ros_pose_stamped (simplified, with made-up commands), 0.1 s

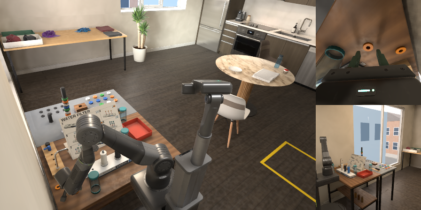R 304 416 33, 29 -18 -94, 51 86 0, 48. Base. Camera -510 481 1141, 66 -50 -56, -55 -83 8
pose: {position: {x: 0.3040, y: 0.4163, z: 0.0331}, orientation: {x: 0.263, y: 0.949, z: -0.047, w: 0.168}}
gripper: {position: 0.0481}
base: {forward: 0.0000, left: 0.0000, turn_left: 0.000}

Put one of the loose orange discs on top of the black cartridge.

pose: {position: {x: 0.3048, y: 0.4167, z: 0.0186}, orientation: {x: 0.263, y: 0.949, z: -0.047, w: 0.169}}
gripper: {position: 0.0458}
